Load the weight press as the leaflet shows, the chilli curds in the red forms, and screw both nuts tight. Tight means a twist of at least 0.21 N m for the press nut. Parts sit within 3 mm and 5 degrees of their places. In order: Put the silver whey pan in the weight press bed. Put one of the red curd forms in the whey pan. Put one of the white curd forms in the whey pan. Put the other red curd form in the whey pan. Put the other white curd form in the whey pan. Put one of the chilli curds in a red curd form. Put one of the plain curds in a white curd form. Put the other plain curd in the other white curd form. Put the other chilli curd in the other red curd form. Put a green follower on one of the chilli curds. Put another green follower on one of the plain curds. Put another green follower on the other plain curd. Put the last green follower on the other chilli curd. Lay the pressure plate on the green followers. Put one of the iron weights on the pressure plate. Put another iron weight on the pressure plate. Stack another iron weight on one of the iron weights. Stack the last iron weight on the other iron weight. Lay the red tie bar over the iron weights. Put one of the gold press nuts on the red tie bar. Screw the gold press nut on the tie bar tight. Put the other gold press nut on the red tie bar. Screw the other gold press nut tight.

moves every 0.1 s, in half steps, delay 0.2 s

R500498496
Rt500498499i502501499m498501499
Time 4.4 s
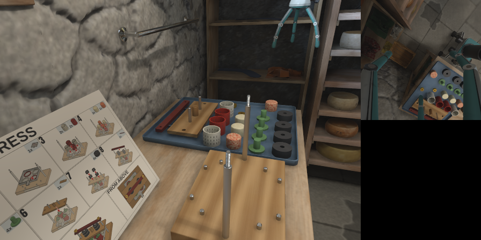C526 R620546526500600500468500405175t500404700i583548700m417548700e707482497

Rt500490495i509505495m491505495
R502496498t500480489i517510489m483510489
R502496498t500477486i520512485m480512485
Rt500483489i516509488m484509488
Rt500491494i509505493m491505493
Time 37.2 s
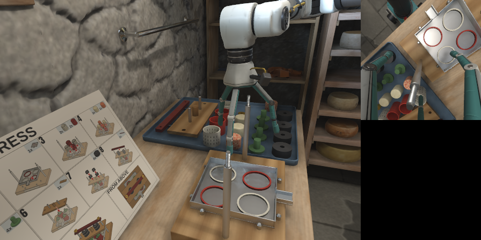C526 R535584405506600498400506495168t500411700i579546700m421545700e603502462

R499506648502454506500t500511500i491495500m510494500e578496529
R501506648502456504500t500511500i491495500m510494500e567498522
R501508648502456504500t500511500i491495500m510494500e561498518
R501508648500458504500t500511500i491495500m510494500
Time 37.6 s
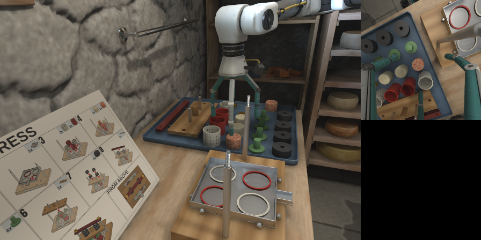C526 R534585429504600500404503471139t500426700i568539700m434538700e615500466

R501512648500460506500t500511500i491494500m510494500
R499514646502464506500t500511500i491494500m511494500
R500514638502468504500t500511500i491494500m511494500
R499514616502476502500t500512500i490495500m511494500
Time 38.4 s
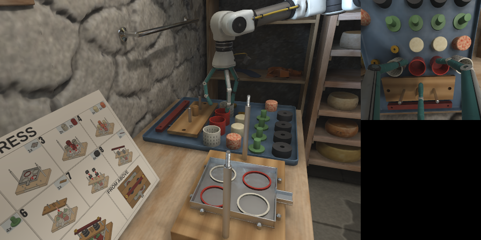C526 R534590470500600499419500441080t500456700i544525700m461522700e625501469

Rt500507499i494496499m508495499
Rt500501500i498499500m502499500
Rt500504499i493496499m505497499
Rt500497500i499500500m497502500
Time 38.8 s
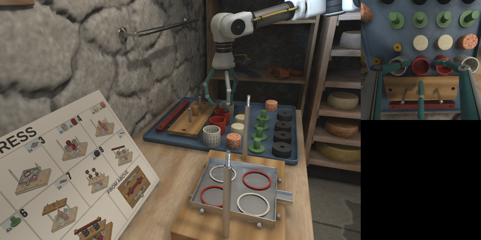C526 R534591471500600500419500441066t500462699i537521699m467519699e625502469

hold
Rm497502501
hold
R500496494
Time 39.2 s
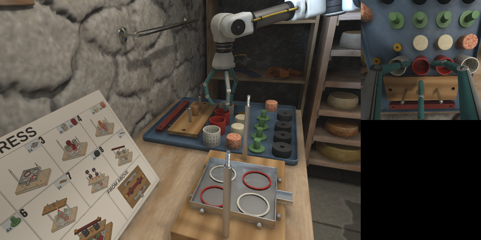C526 R534591471500600500419500441070t500459699i536521699m464521699e625502469

hold
hold
hold
hold
R500506498
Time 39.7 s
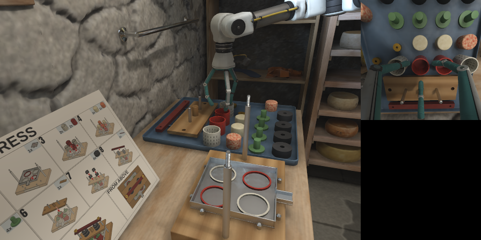C526 R534591471500600500419500441070t500459699i536521699m464521700e625502469

R500518498
R500534498e494510498
R500544498e492512498
R502542496e492512498
R502536496t500502500i498499500m502498500e494512498
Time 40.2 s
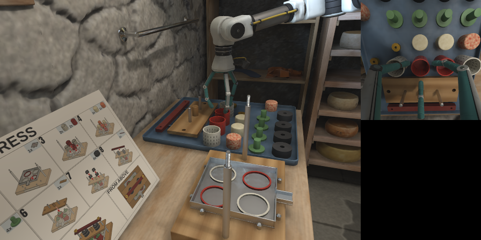C526 R533595471500600500419500441070t500459699i536521699m464521700e624503468

R502524498t500505500i496497500m504497500e496510498
Rm504497500e496504500
R500504498t500505500i496497500m505498500
Rt500504500i496498500m505498500
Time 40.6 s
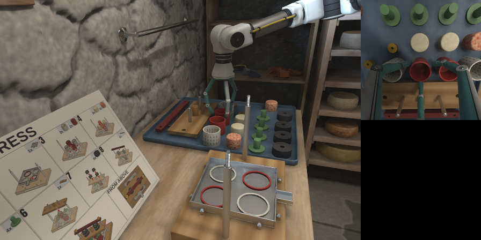C526 R534601471500600500419500441062t500463699i533519699m468518700e623504468

Rt500505500i496498500m505497500
Rt500501500i499500500m501499499
Rt500505499i492496499m508495498
Rt500511498i486492497m515491496
R502488498t500514497i482489495m519489495
R502470498
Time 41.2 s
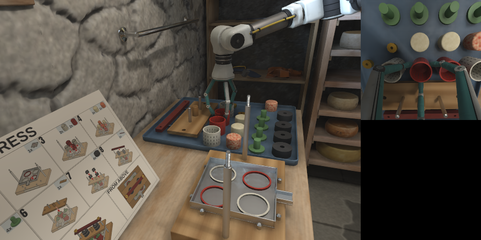C526 R533601471500600500419500441055t500466699i530517700m471517699e623504468

R500440496500496500500
R499408490500492500500
R497382478500486500500
R494368462500480500500
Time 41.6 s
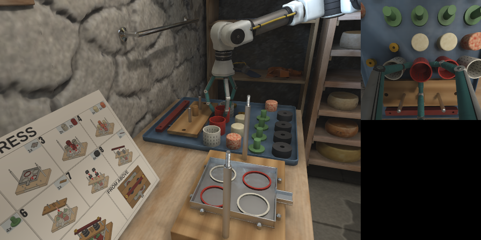C526 R533594471500600500420500440054t500467699i529517699m471517699e624502469

R488378435500476500500
R480402405500474500500e472468494
R473436378500472498500e462476492
R472464362500472498500e447484487
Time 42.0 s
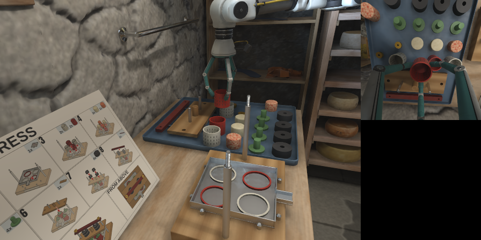C526 R531575462499600500428500431054t500467699i529517699m471517699e624497469

R473486354500470498500e443496485
R471494352500470500500e435500480
R473502350500468500500e433502478
R473504348500468500500e427504474
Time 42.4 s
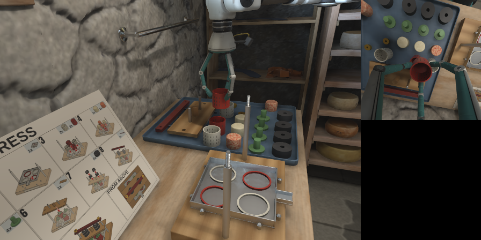C526 R527571441500600500440501420054t500467699i529517699m471517699e615495466

R473506350498468500500e426506470
R473506350498468500500e420508463
R473508350498470500500e418506459
R473510350500470500500e415508453
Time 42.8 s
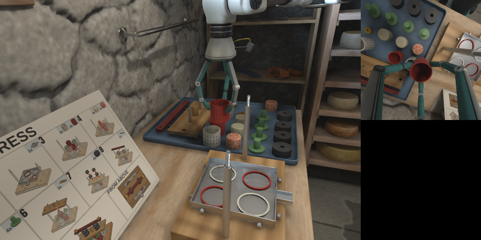C526 R522572417500600500455500411054t500467699i529517699m471517699e602495461

R475512350500470500500e413508447
R475512350500470502500e411510439
R475518350498472502500e412514433
R475522352498472500500i482491495m518490495
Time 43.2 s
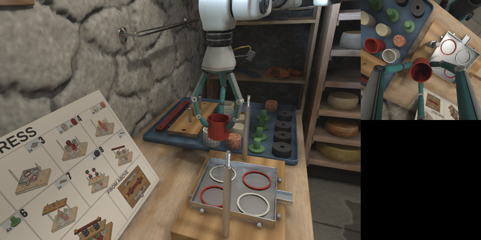C526 R518574393500600501470501404054t500467699i529517699m471517699e587496452

R474530356498474500500
R476540364500476500500
R481546385500482502500
R487546415500488502500
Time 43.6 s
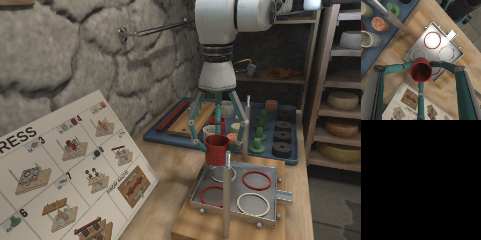C526 R513579371501600500485500401054t500467699i529517699m471517699e573499440

R493538449
R497528476
R501518490
R500510496
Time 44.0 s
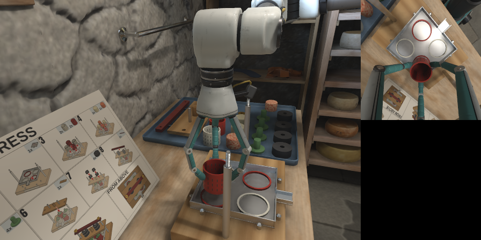C526 R512586360500600500490500400054t500467699i529517699m471517699e567504432

R502506496
hold
hold
hold
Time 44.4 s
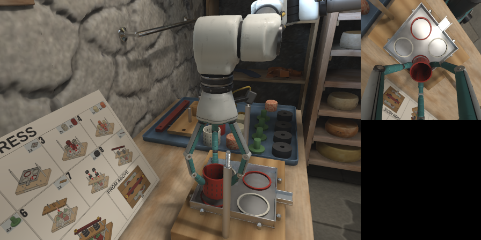C526 R512588360500600500490500400054t500467699i529517699m471517699e567505432

Ri482490495m519491495
hold
R500500498
R500504500
R500510500
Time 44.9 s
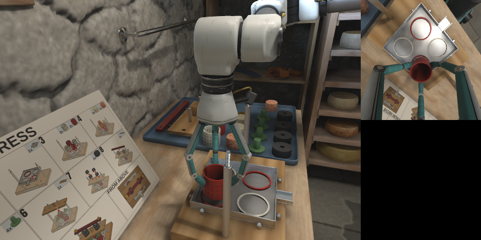C526 R512588360500600500490500400054t500467699i529517699m471517699e567505432

R500516500e500500500
R500520500e500506498
R500520498
R500518496
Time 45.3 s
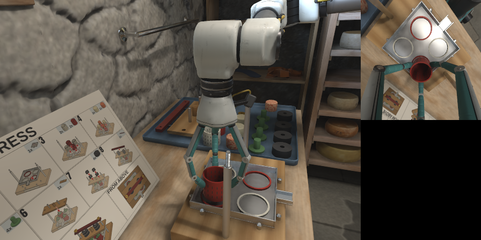C526 R511590360500600500490500400054t500467699i529517699m471517699e567505432

hold
hold
hold
hold
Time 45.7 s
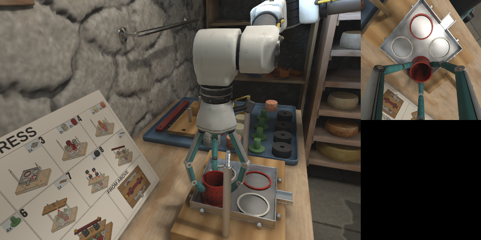C526 R511593360500600500490500400054t500467699i529517699m471517699e567507432

hold
hold
R502500500
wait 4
Rt500506499i491495498m509495498
R502498498t500501500i500500501m500500501
R502496498t500499500i501500500m499500500
R502490498t500498500i501501500m499501500
R500476496t500498500i501501500m499501500
R500460502t500497500i502501500m498501500
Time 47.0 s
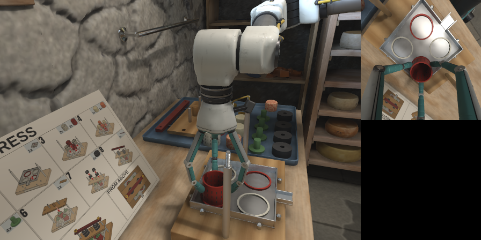C526 R511593360500600500490500400058t500466699i531518700m469518700e567507432

R502446532t500495500i504502500m496502500
R502442568
R506446607m497501500
R506456629t500498501e564470572
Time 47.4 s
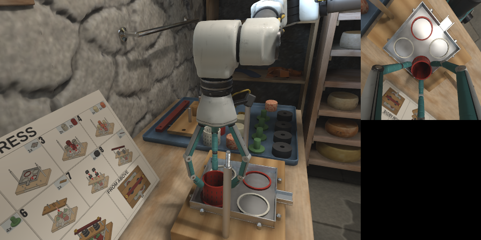C526 R511587362500600500490500400065t500461699i534520700m467520700e569503435

R510466641e574474574
R515474645t500499500
R521482646
R527490646
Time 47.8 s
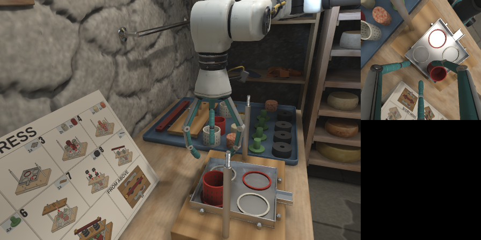C526 R512580383500600500490500400069t500459700i535520700m465521700e581499447

R532496644
R536502644e591496555
R540504645e589496549
R542508643e586496543
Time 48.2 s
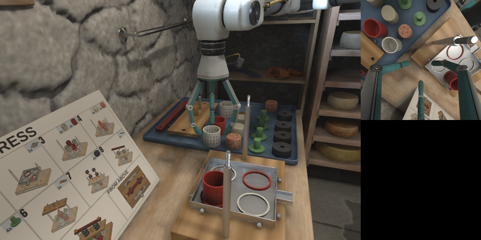C526 R516579406500600499490499400069t500459699i535520700m465521700e595499458

R544510643
R544512641
R546514641
R548516641
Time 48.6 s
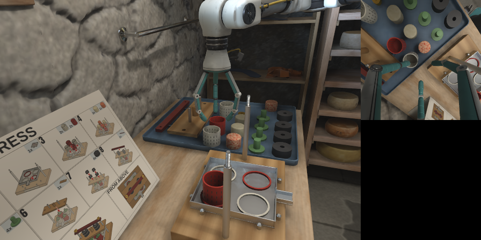C526 R522581430500600499490499400069t500459699i535520700m465521700e609498464

R548516641e571502520
R548516641e561502516
R548516639e557500513
R550518639e547504511
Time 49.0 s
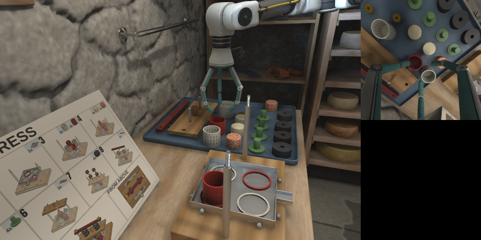C526 R529584453500600499490499400069t500459699i535520700m465521700e621499468

R548520637e542506506
R544520631502500500500e534506504
R538520608
R531520582
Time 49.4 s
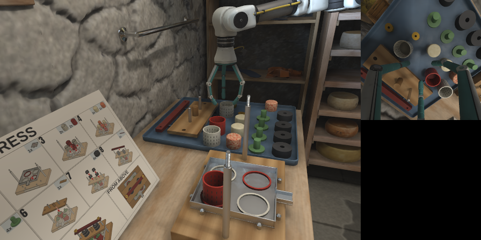C526 R537587475500600499490499400069t500459699i535520700m465521700e629499470

R519516549
R511510523
hold
hold
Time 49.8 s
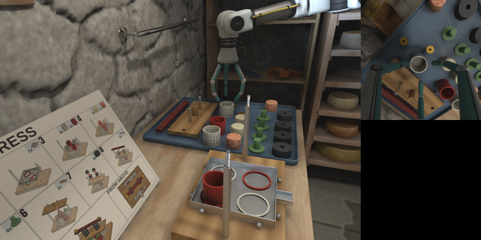C526 R541590489500600499490499400069t500459699i535520700m465521700e630500470

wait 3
R500496496
R500494496
hold
hold
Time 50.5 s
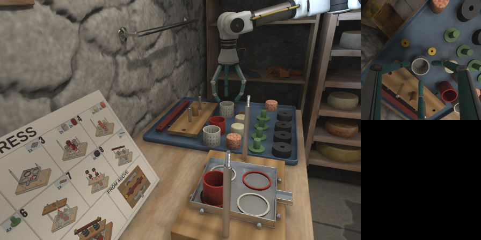C526 R541591489500600500490500400069t500459699i535520700m465521700e630500470

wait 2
R500508498
R500520498
R500536498
R500544498
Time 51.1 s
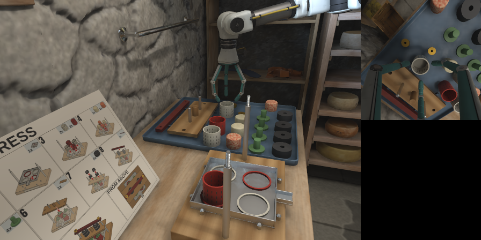C526 R541591489500600500490500400069t500459699i535520700m465521700e630501470

R502544498
R502536498t500503500i497499500m503498500
R502524496t500505500i496497500m504497500
R500512496t500505500i496497500m505497500
